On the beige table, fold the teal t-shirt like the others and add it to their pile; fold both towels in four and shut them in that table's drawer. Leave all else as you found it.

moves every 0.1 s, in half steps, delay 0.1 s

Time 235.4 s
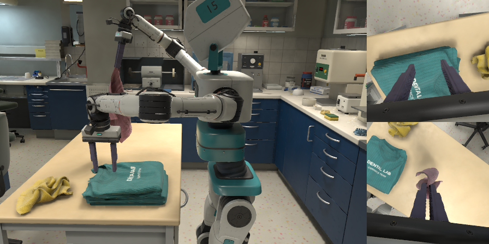C515 R417536635479597489456500590007e489512664 L428621512500599514400500503060e481545450

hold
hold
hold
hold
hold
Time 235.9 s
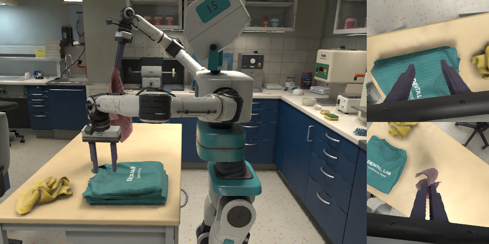C515 R417536635479597489456500590007e489512664 L428621512500599514400500503060e481545450

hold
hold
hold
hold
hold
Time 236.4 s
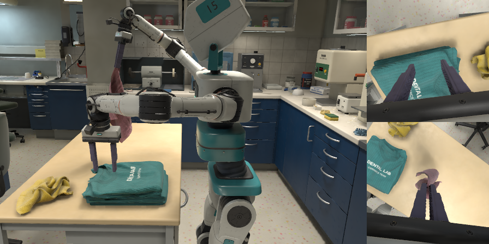C515 R417536635479597489456500590007e489512664 L428621512500599514400500503060e481545450

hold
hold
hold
L503488520509496501500
L506476542518490502500
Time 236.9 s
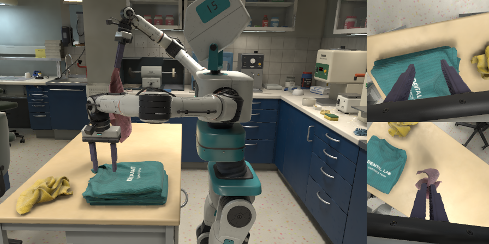C515 R417536635479597489456500590007e489512664 L429620513500599515400500503060e481545450

L507472551522488503500
L507472551525488504500
L505474551525488504500
L505474551522488503500
L505474551522486503500
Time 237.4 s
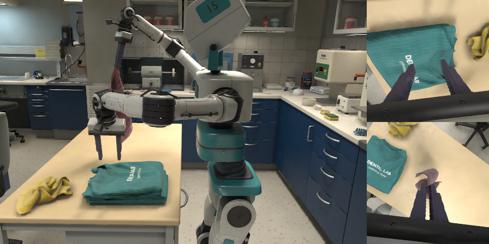C515 R417536635479597489456500590007e489512664 L430612528494593537401497490060e484546447

L505476551523486505500e509502490
L504478549523488505500e509502490
L503478550525488504500e506506494
L503480552524488502500
L503482550522488503500
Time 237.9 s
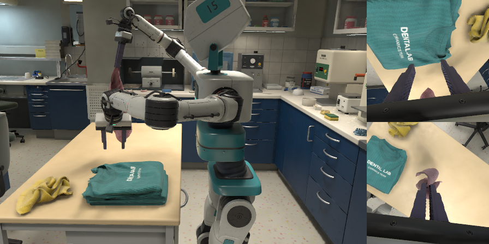C515 R417536635479597489456500590007e489512664 L431607541485583553402497478060e486547445

L503484550523488505500
L503486550523488505500
L503488550523488505500
L504488554522490503500e496482506
L513492557518496502500e488426525
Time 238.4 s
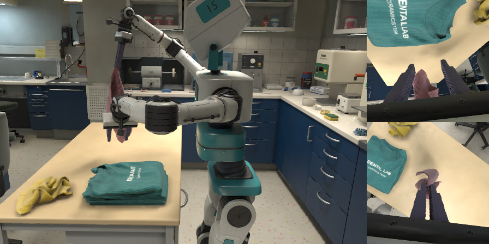C515 R417536635479597489456500590007e489512664 L432603555475570567406499467060e486550445

L508494535511498502500e492382539
L495496510506494504500e501384544
L490496508506492506500e502414542
L497496516508494506500e497432547
L500494532511492507500e493418577
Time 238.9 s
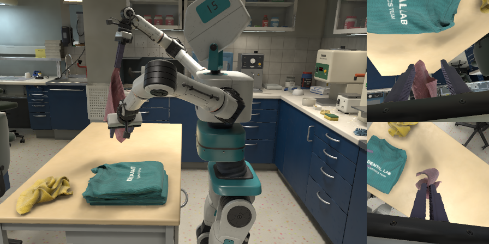C515 R417536635479597489456500590007e489513664 L432601563470562573408499462060e485526454

L499492545514490510500e487422598
L494492551517488511500e483454586
L494490551517488511500e479484569
L496492550517490511500e475500557
L497492552518490511500e470514548
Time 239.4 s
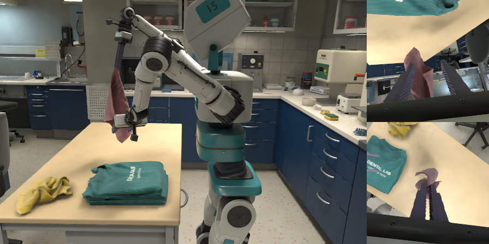C515 R417536635479597489456500590007e489513664 L432599575457548577412496453060e481511475

L495492553518490511500e468528541
L495494553518490511500e466538535
L495494553518488511500e464550531
L493494553517488511500e465558527
L492494551517490511500e466564524
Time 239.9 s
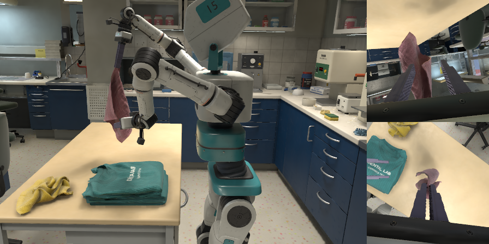C515 R417536635479597489456500590007e489512664 L430597590445530578418497443060e472519487

L492494551518490511500e467570528
L492496551518490511500e470578529
L493498553517490513500e474582530
L491498554517490513500e480586533
L492498549516490509500e487582534
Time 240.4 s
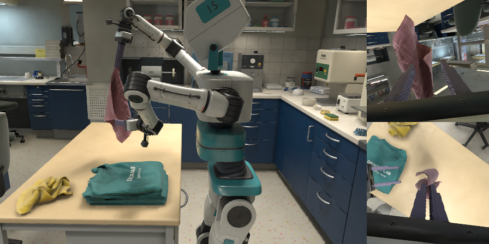C515 R417536635479597489456500590007e489513664 L428596604435511575424498435060e464539495

L495498529510494505500e494550519
L501500508505498502500e498520507
hold
hold
hold
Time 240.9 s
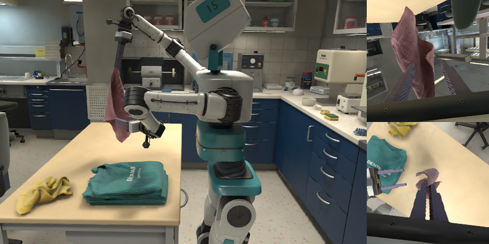C515 R417536635479597489456500590007e489512664 L427596609432503573427500432060e462550500

hold
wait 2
L486494509e499510492
L472490518500500500497e499520492
L469492521
L474494522
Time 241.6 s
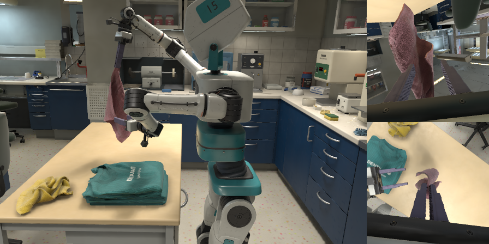C515 R417536635479597489456500590007e489513664 L424595611432503573427500432060e462553499

L476494523
L476496521500502500496
L476498521
L477500521e500500519
L480500522e501498521
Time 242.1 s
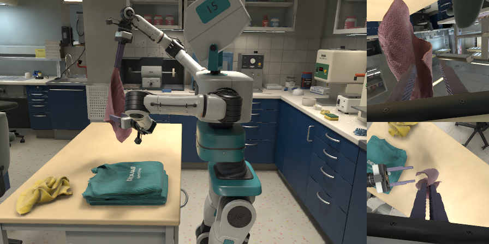C515 R417536635479597489456500590007e489513664 L417594617433503574426500433054e462554503

L480500522499500498496e501502521
L480500522e501506521
L483500519e501506521
L491502511e501502515
L497500503
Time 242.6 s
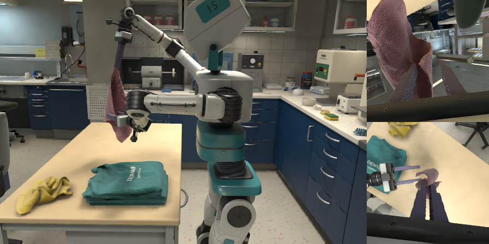C515 R417536635479597489456500590007e489512664 L411594624433504574426500433050e462555509

hold
L500500500500500500460
L500500500500500500460
L500500500500500500460
hold
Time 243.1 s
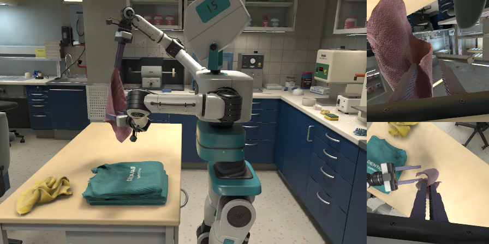C515 R417536635479597489456500590007e489512664 L411594624433504574426500433048e462554509

L500500500500500500462
hold
hold
hold
hold
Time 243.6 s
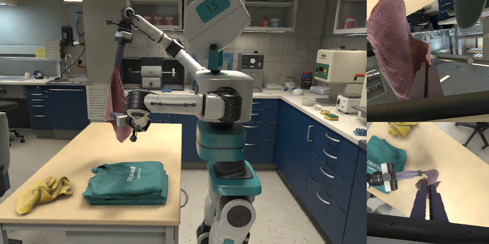C515 R417536635479597489456500590007e489512664 L411594624433504574426500433003e462555509

hold
hold
hold
hold
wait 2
R500500500500494500500 L502484487492502496500
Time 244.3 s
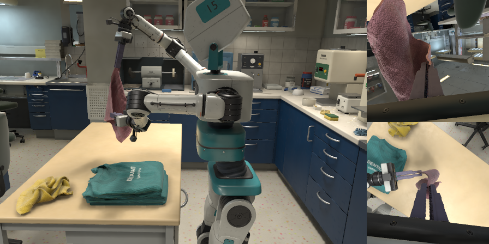C515 R417536635479597489456500590007e489512664 L411594624433504574426500433003e462555509

R500502500500490500500 L509470478487508492500e503422473
R501502497500490500500 L522472490488512489500e523366524
R502500499500492500500 L510482486491506493500e553336581
R503500503500494500500 L491482475490500497500e554374564
R503502501500494500500 L491478474490500497500e529436509
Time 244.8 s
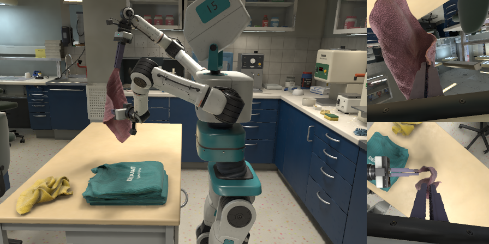C515 R417536635480597488449500586007e489513664 L413588619438514577422498437003e468529514

R498502494501492502500 L500478475489504493500
R501502496500488500500 L505470471486508490500
R504504501500486500500 L510466467483510489500
R504504501500488500500 L509466465483510489500
R504502499500488500500 L508468463483510489500
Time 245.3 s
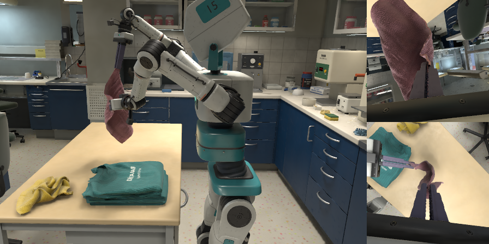C515 R418537634481597486441500581007e489514665 L414580611443529577419497442003e475513508

R503502497500486500500 L508468461483510489500
R505504496498486501500 L510468461483510489500
R505504496498486501500 L510470461482510489500
R505504496500486500500 L509474459482510489500
R505506496502486499500 L508476457483508489500
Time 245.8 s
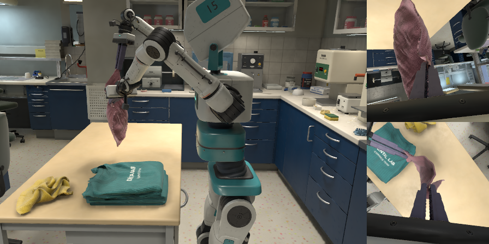C515 R419538633482597483431500572007e489515666 L416572600454547575414497450003e481504495

R505506496500488500500 L508476457483510489500
R506504498500488500500 L508478457483510489500e504506456
R506504498500486500500 L508478457483510489500e499514456
R505504496500486500500 L507482453483508489500e500512464
R506504494500486500500 L511484454484510491500e501510468
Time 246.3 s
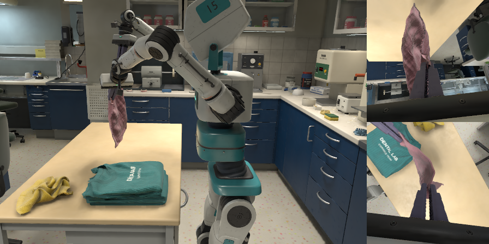C515 R420539633485597481422500563007e489516667 L418565588466563570410499457003e485503483

R507504491500486500500 L511486454485510494500e501512468
R506506487500486500500 L511486452486508496500e505510471
R507506483500486500500e502498499 L510486450486508496500
R507506478500486500500e506490498 L510484450486510496500
R509506476500486500500e503492497 L510484450486510496500
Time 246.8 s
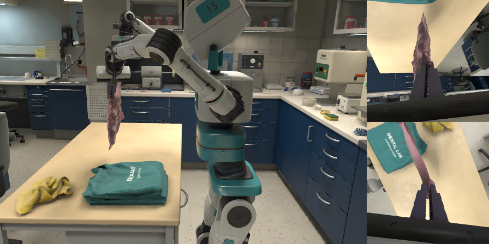C515 R422541629487597479414500552007e489517667 L421561574475573563406498465003e486505475

R508508470500486500500e499498496 L511486447486508496500
R507508466499486498500 L511486447486508496500e505508477
R508508463499486498500 L511486445486510496500e500512477
R509508459500486500500 L509488442486508496500
R508506455500486500500 L509490442486508496500
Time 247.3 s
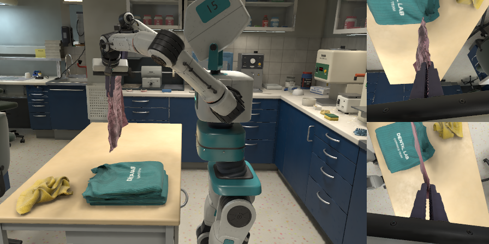C515 R424543620491597478408500540007e488516666 L424557560482582555404497473003e488506469

R509506452500486500500 L511488441486508496500
R508508451500486500500 L511488439486508496500
R509510448500486500500 L510490437484510497500
R510508444500486500500 L512490437484510497500
R509508442500486500500 L512490437486508496500e516494490
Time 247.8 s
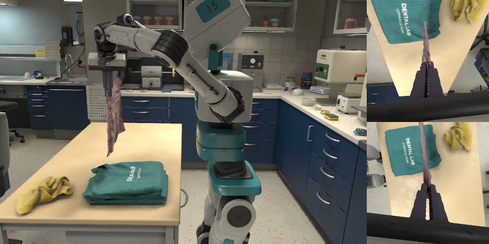C515 R427545605494597476404500526007e484516662 L427554543488589545402497482003e491506465

R511508439500486500500 L511490435486508496500
R510510437500486500500 L513492434486508496500e507508483
R511510433500486500500 L512492432487508498500e503514478
R510510431500486500500 L512494432486510496500e506508485
R512510430500486500500 L512496432486510496500
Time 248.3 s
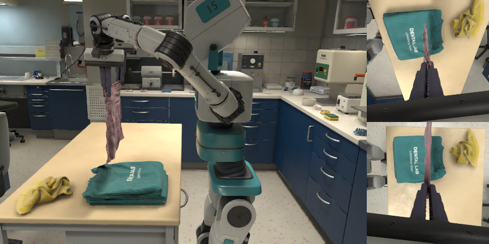C515 R430548585497597475401500511007e479515651 L431551523495594533400498491003e494508459

R511510428500486500500 L512496432484508497500
R510510427500486500500e485490452 L512496432484508497500
R512510424500486500500 L512498430486510496500
R508506444501490502500 L509500448490506497500
R504504475 L505500479495502498500
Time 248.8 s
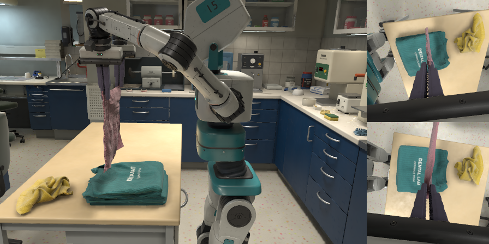C515 R433551567501597476400500499007e475513640 L434551506499597523400499498003e496508456

hold
L499500504
hold
hold
hold
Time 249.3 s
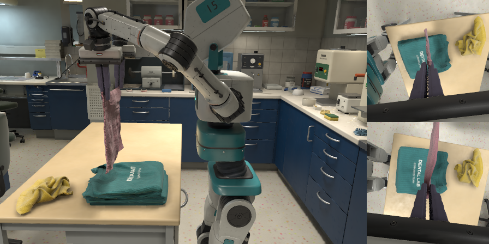C515 R433551566500597476400500499007e475513638 L434551505500598521400500498003e497508456

L500500500
hold
hold
hold
hold
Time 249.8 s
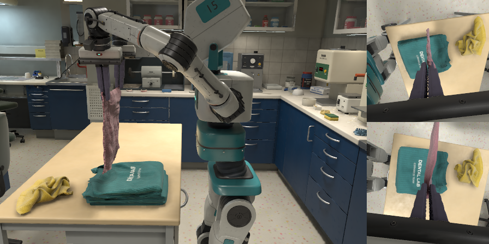C515 R433551566500597476400500499007e475513638 L434551505500598521400500498003e497508456

hold
hold
E510502
E535508
E567515
